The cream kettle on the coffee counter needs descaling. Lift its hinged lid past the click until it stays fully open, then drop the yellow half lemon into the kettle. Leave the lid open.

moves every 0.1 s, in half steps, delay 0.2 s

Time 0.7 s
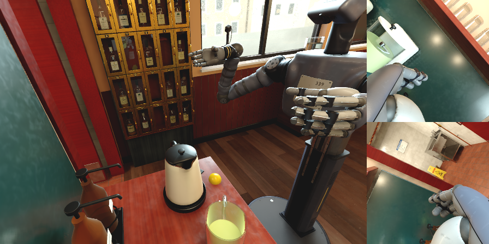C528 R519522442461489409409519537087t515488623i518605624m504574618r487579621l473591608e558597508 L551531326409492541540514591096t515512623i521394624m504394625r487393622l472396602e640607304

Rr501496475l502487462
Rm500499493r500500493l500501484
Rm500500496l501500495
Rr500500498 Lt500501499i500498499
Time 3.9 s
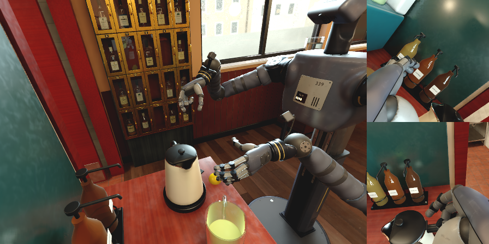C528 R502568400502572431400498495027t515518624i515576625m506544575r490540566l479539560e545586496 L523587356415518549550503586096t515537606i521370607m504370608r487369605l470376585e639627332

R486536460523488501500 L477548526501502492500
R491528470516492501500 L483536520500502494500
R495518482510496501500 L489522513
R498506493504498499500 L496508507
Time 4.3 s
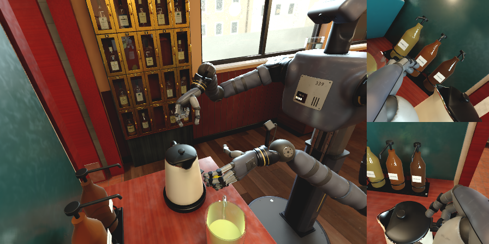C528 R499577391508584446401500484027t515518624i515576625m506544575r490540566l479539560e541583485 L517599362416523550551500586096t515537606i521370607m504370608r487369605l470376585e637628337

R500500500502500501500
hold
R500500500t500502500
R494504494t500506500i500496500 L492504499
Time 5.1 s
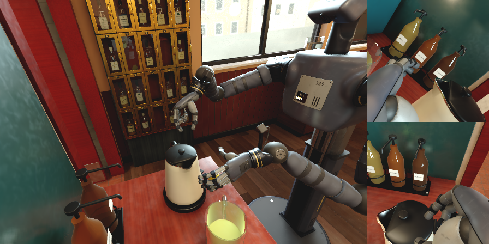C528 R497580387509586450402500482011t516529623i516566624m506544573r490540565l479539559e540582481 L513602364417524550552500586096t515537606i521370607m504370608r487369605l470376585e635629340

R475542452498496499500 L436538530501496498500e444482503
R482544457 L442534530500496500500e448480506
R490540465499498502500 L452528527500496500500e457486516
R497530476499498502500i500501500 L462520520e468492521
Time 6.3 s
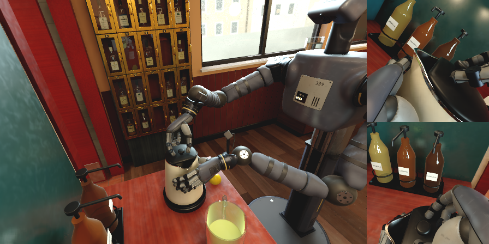C528 R490594372511586450403499478022t515521624i515573625m506544575r490540566l478539559e541586469 L492614374415524546548500588096t515537606i521370607m504370608r487369605l470376585e616624346

Rt500504500i500495500 Li500506505m500505504r500505504l502505506
Ll502505505
Ri500495500 L498500499i500506505m500505504r500505504
Rt500504500i500494500 Li500505504m500505504r500504504l501505505
Rt499504500i500494500 Li500505504m500504504r500504504l500506505
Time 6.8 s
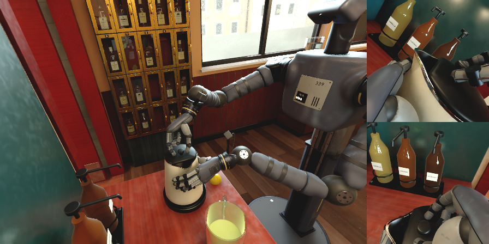C528 R490594372511586450403499478019t516524624i515571626m506544575r490540566l478539559e541586469 L492614374415524546547500588096t515536606i521375612m504374612r487374608l471381591e616624346

Ri500494499 Li500506504m500504504r500504504l500505504
Rt499504500i500493499 Li500506504m500505504r500506504l500505504
Rt499504500i500494500 Li500506504m500506504r500506504l500505504
Rt499504500i500496500 Li501500500m500506504r500506504l500505504
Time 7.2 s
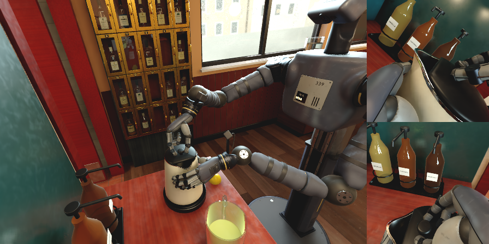C528 R490594372511586450403499477013t516527624i516566626m506544575r490540566l478539559e541586469 L491614374415524546547500588096t515536606i521382617m504379616r487378613l472389597e616624346

Rt499504500i499500500 Li500500499m500505503r500505503l500502501
Rt499505500 Li500499499m500505503r500505503l500499499
Rt499505500i500501500 Lt500495504i500505503m500502500r500501500l500501500
Rt500510497i502488497m500500499 Lm500501499r500501500
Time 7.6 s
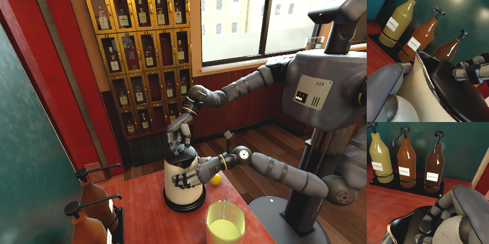C528 R491594372511586450403499477008t516530625i515563626m506544575r490540566l478539559e541586469 L492614373414524546547500588096t515536606i521383617m504385621r488385617l472392600e616624346

Rt502526489i505471488m500500497r500500497l501500498 Lr500501500
Rt505540479i508460477 Lm500501500
Rt505542477i508460475m500500497r500500497l501501497 Lr501500500
R496502499498502499500m500500497r500500497l501501497 L496502499r501500500
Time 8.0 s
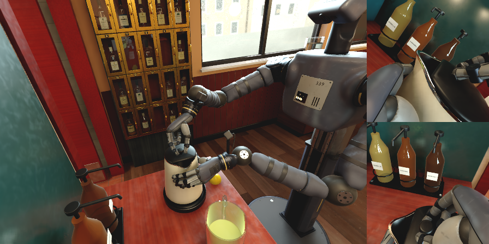C528 R491594372511586450403500477005t516532624i516561625m506544574r490540565l478539559e541586469 L492614374415524546548500588096t515536607i521386619m504386620r487385617l472393600e616624346

R496500501496502499500m500500497r500500497 L495504496500498500500r499500500
R495496503492500498500m500500497r500500497l500500498 L495506494r499501500
R494490505490500499500t503536481i507464480m500500497r500500497l500500498 Ll499499499
R494482511484502497500t502530486i505469485m500500497l500500498 L497506495i499501500
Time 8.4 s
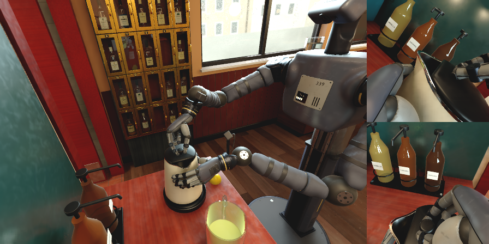C528 R491595372513585448402501478002t517535623i516560624m506544569r490540561l479540555e541587469 L491614373415524546548501588096t516536607i522386620m504386620r488385617l473393601e616624346

R495472515479500493500t503533483i507466482m500500497r500501497l500501498 Lt498494504r500499500
R493464521473500493500t504537480i508462478m500500497l500501498 Li499502500l499499499
R495460523471500493500t505539478i508460475m500500497
R493474527471500491500i508461477r499501499l500501499 Lt499497502r500501500
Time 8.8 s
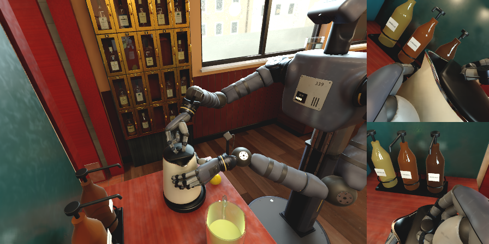C528 R489592373516577438402502478003t516534623i516559624m506544566r490541558l479541553e542589473 L491615373414524546547500588096t517535608i521388620m504386620r487385617l473394601e617624346

R490478532469500490500m500501498l500501499 L499502497
R488482538468500490500r500501499e522530530
R487486540468500490500
R487492542468500490500 Lr500499500
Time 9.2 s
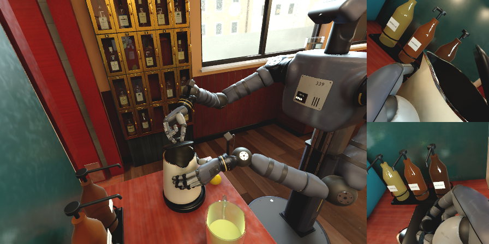C528 R488585378520559422403504477003t516534623i516559624m506545563r490542556l478542551e544592479 L491615373414524546547500588096t516535608i521388620m504386620r487386617l473395602e617624346

R487496542469500490500
R487502542471500491500
R487508540476500490500 Lt500495503r500501500
R487512534480500491500
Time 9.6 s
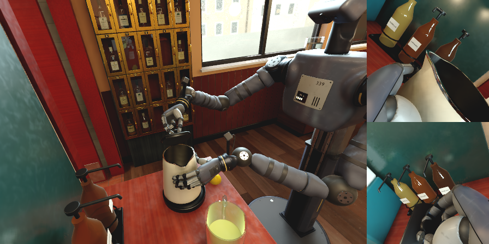C528 R486581385524537410403505476003t516534623i517559624m506545563r490542556l478542551e549599484 L492615373414524546547500588096t516535608i521389620m504386620r487385617l473396602e617624346

R490516526483500493500
R492518518487500494500 Lt500497502m500501500r500499500
R494518513493500496500
R496516507497500495500 Li501502501
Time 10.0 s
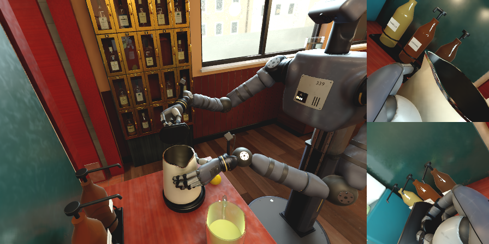C528 R484580391525520405403505476002t516534623i517559624m506545563r490542556l478542551e554603487 L492615372414524546547500588096t516534608i520388619m504386620r487386617l473396602e617624346

R497516503 Lt501498501r500501500
hold
Li500502501
Rt505539478i507462477r499501500 Lr500499500
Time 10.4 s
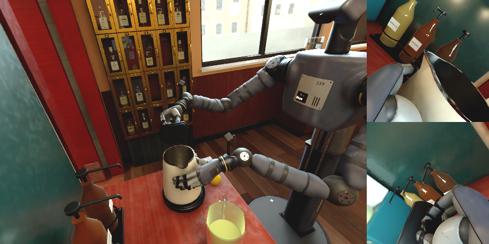C528 R484580392525516405403506475002t517535623i517559624m506545563r490542556l478542551e555605487 L492615372414524546547500588096t516534608i521388620m504386620r487385617l473396602e617624346

Rt505538480i506463479 Lt499498502l499496498
Rt502519493i502481493 Lt500499501i500501500l500499499
Rt499500500i500500501r501499500 Lt500500499i501500500m500499500r500501500l500501500
R497514501t500499500i500502500 Lt502501499i500498499m500498499r500499499l500501500
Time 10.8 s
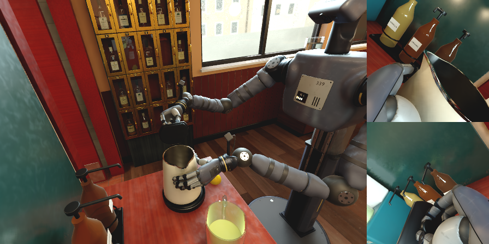C528 R484580392525517405403506476002t517534623i517559624m506545563r490543556l478542551e555605487 L492615372414524546547500588096t516534609i520388620m504386620r487385617l472394601e617624346

Rt500498499i501503500 Li500496498m500496498r500497498l500498499
Rt500498499i500504500 Li500495497m500495497r500495497l500496498
Rt499491499i499509500m500499503r500499502l500499502 Lt499500500i500488491m500489491r500492494l500492494
Rt498487500i498515500m500498507r499499503l500499503 Lt497500500i500487490m500488491r500489491l499489491
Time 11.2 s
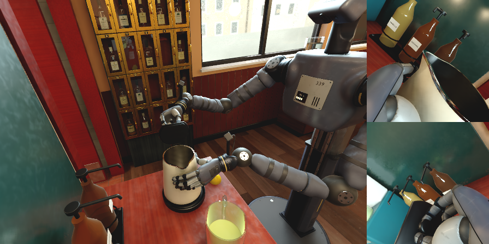C528 R484581393525517405403507476008t517530624i517562625m506545562r491542556l478542551e555605488 L491615372414524546547500588096t517536607i521385618m504383619r487383615l472393600e617624346

Rt498490501i498512501m500498508r499499507l501498506 Lt497500500m500490492r500489491l498487488
Rt499495501i499505501m500499507l500499504 L498500499t496500499i500494495
Rt499500501m500500505
R499498510i500498500r500500502l500500502 L510492495t499500499l499496495
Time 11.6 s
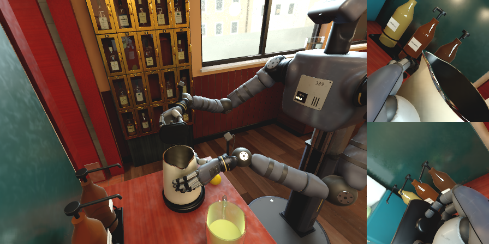C528 R484582393525518405403507476026t515519624i515576625m506543570r490540561l478540555e555605488 L491615372414524546547500588096t515536607i521372608m504371609r487371606l471381590e617624346

R496494526m500501502r500500502 L525478487l499497496
R497488541504500501500r500500502 L545462478499500497500t501500500e522498457
R500482552510504503500r500500502l500500501 L560448475497502495500t502500500e525492434
R506478554517508505500 L574442479491504489500e522484429
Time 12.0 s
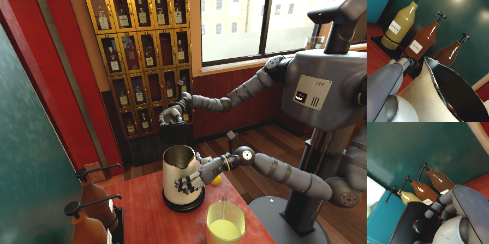C528 R483581396525518405403507476024t515519625i515574626m506543574r490540564l478540558e555605489 L495612371414524545547500588096t513536606i521370607m504370609r487369605l470377586e618624344

R511476550525510506500 L583440489485506483500e515478431
R516474547528512505500l501500501 L591446504480508477500
R519474546530512505500 L595460518479510472500
R522474543530510505500l501499501 L592480533479510472500e496488480
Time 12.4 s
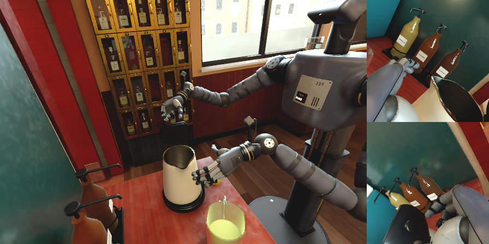C528 R484577408519533407402507483024t515519625i515574626m506544574r490540566l478540558e555600499 L511600367418536545549502587096t515536606i521370607m504370608r487369605l470377586e623621330

R527472540530510505500 L588504547479510472500e493494496
R528472536529512507500 L578532552479510472500e497504510
R531472535529512507500 L563556553479510474500e500510519
R530474532528510505500 L546576546479508474500e504512520
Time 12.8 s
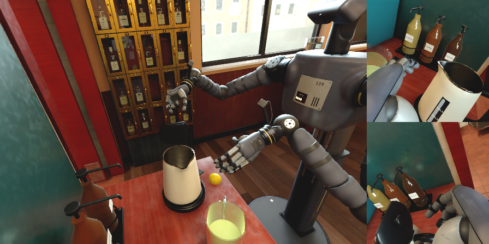C528 R489572417509553416400505493024t515519625i515574626m506544574r490540566l479539560e555592509 L531599375431558543556505583096t515536606i521370607m504370608r487369605l470377585e623619326

R527476527524510503500 L532588537479508472500e507510517
R521482519518508504500 L521590528481508473500e508508513
R515488513514504502500 L511586518482508477500e506506508
R510492507510502501500 L505574510485506481500e503504503
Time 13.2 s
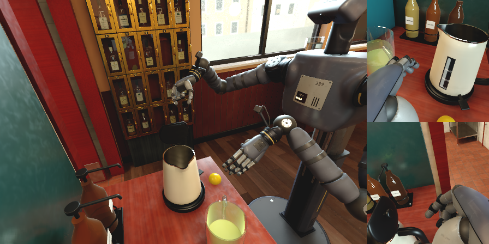C528 R495567424499568427400501502024t515519625i515574626m506544574r490540566l479539560e554584515 L541616384446576536561505579096t515536606i521370607m504370608r487369605l470376585e624622330

L501558504488504484500
L499536502493504489500
L500516500
L500502500500500500500
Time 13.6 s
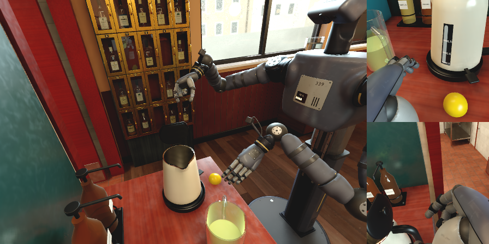C528 R496566426497572431400500504024t515519625i515574626m506544574r490540566l479539560e553581515 L542631385459586530565505576096t515536606i521370607m504370608r487369605l470376585e625622331

R501500498
hold
hold
hold
Lt500498503i501503504m500501501r500502501
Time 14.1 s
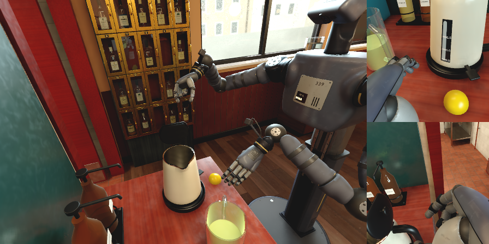C528 R496566426498572431400500504024t515519625i515574626m506544574r490540566l479539560e553581515 L542632385459586530565505575096t515536606i521370607m504370608r487369605l470376585e625623331

Lt503491509i502509509m501507506r500524509l500508508
Lt501483514i503517514m502515512r501570500l504542521
Lt500481513i502516512m502516513r502582474l508576504
Lt501484509i501516509m502518511r502562456l508575469
Lt500491504r502524463l505544455
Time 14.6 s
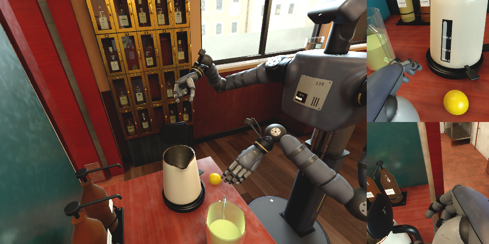C528 R496566426498572430400500504024t515519625i515574626m506544574r490540566l479539560e553581515 L542632385459586530565505575096t517529614i523378615m505376614r487398614l471387596e625623331

Lt499495502r501506481l502511468
Lm500502501l501500492
L498502499t499495501i500510501m500506500r500501496l500499496
L485506500t499488501i500516501m500512500
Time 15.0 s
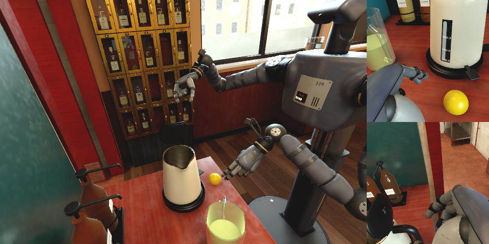C528 R496566426498572430400500504024t515519625i515574626m506544574r490540566l479539560e553581515 L542632385459586530565505575096t516513623i524393624m507393625r490459570l479462563e625623331

L470512503i500515501m500512500
L456520507t500488500i500506500m500512500
L449530509t500495500i500503500m500505500
L450542511i500501500m500501500e481498515
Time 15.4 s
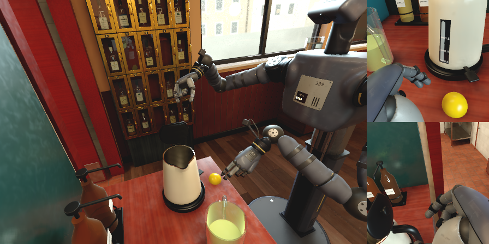C528 R496566426498572431400500504024t515519625i515574626m506544574r490540566l479539560e553581515 L539633386459586530565505575081t515502624i524408625m506404625r490460566l478461560e624622332

L458550514t500489500i500506500m500504500r500500499l501500499e485500514
L471548512t500497500i500501500m500501500r501500500l501500500
L482542511t500490500i500505500m500506500r500500499l501500499
L489532507t500504500i500498500m500501500r500500501l500500501
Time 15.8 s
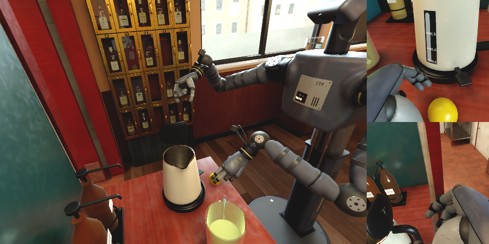C528 R496566426498572431400500504024t515519625i515574626m506544574r490540566l479539560e553581515 L528642388459586530566505575070t515496624i524412625m506409625r490460566l478461559e619622336

L494522505m500499500
Lm500498500
L500504500
hold
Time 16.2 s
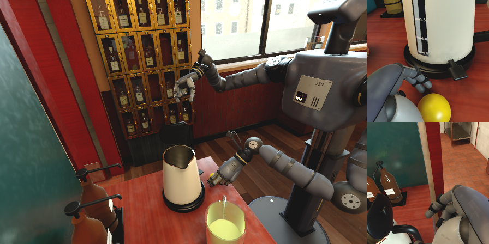C528 R496566426498572430400500504024t515519625i515574626m506544574r490540566l479539560e553581515 L525649390459586530566505575065t515493624i524413625m506413625r490460566l479461560e619623339

hold
Lt500495500i500505500m500505500
hold
Li500505500
Lt499495500i500505500m499505500
Lt499495500i500505500
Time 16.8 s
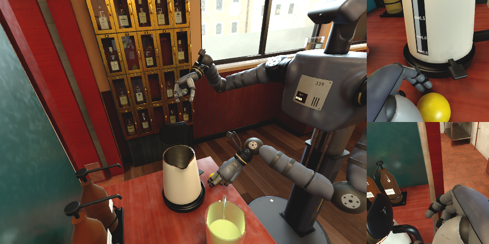C528 R496566426498572430400500504024t515519625i515574626m506544574r490540566l479539560e553581515 L525649390459586530565505575062t516492624i524415625m507414625r490460566l479461560e619623339

Li500505500m499505500
Lt500496500i500505500
Lt500496500i500505500m500505500
Lt500496500i500505500
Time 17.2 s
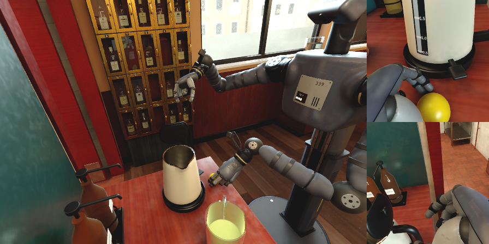C528 R496566426498572430400500504024t515519625i515574626m506544574r490540566l479539560e553581515 L525649390459586530565505575054t515487624i523421625m507416625r490460566l479461560e619623339

Lt500496500i500505500m500505500
Lt500501500i500499500m499505500
Li500499500
Lm499505500
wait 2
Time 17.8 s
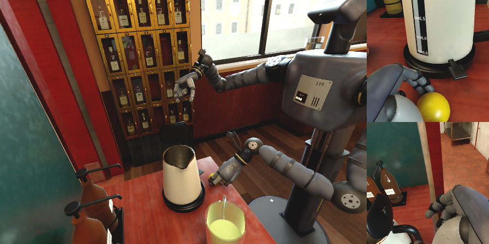C528 R496566426498572430400500504024t515519625i515574626m506544574r490540566l479539560e553581515 L525649390459586530565505575049t515486625i524424626m507421625r490460566l479461560e619623339

Lm500505500
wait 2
Lt500495500i500502500m499501500l500500499
Lt500491499i500504499m499503499r500500498l500500498
Lt500487498i499506499m499505499r500500497l501500497
Lm499506499
L502502501t500489499i499507499m499508499r500500497l501499497
L502494501502502501500t501490499r500500497
L504482501l500500498
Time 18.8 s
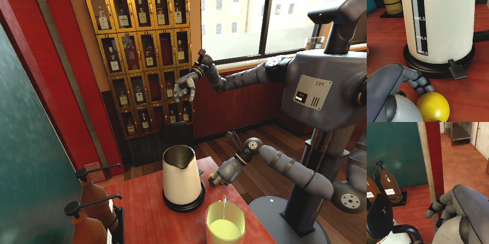C528 R496566426498572430400500504024t515519625i515574626m506544574r490540566l479539560e553581515 L525649390459586530565505575044t515483624i523425625m507423625r490460564l479461557e619623339

L504460499t501488498r500500497l500500498
L506442502e483488495
L508438502r500499497l500499498e478488495
L508446502e482490498
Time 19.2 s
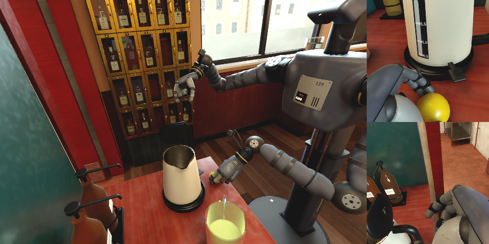C528 R496566426498572430400500504024t515519625i515574626m506544574r490540566l479539560e553581515 L526645390459586531566505575042t515484624i523427625m506425625r490460561l479460555e619623338

L506470502501500498500r500499498l500499498
hold
hold
L501496498r500499499l500499499
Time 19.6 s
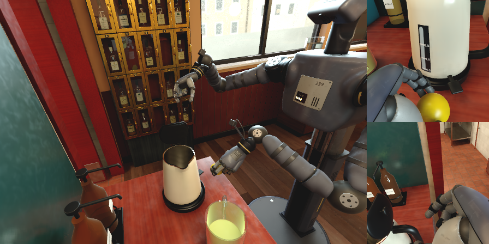C528 R496566426498572430400500504024t515519625i515574626m506544574r490540566l479539560e553581515 L527635390459586531566505575042t515483624i523427625m506425625r490459558l478459553e615621338

L502476488
L505452477501498503500
L505428466503494505500r499499499
L502414461503492505500e478480483
